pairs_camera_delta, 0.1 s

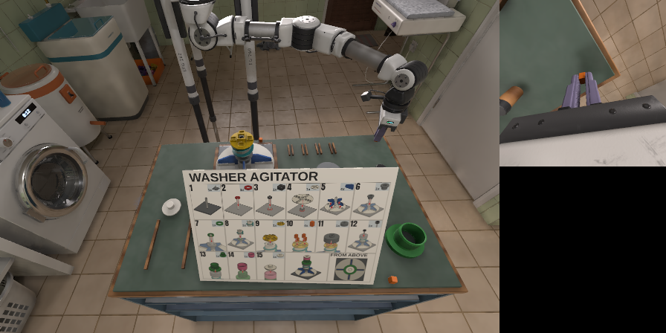R 449 -107 785, 7 62 78, 39 -74 56, 11. Base. Camera 627, -7 -62 -78

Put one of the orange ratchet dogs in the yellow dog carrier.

position x=-35 y=+5 z=-28 rotation rx=+0.2 ry=+2.2 rz=+2.8 grip=-11 | base forward=+0 left=+0 turn_left=+0.0
